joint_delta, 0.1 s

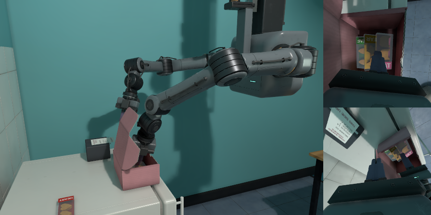R joints 81 29 -79 78 -72 -15 71, 642 -118 1033, 34 20 -92, -86 47 -22, 2. L joints 92 14 -123 74 -33 10 -122, 603 11 909, 19 -38 -91, -96 12 -25, 0. Torso joints 471. Camera 782 931 1355, -29 -93 -22, -95 30 -2

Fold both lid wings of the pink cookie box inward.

R500501501499501503499498 L521521505533490497505500
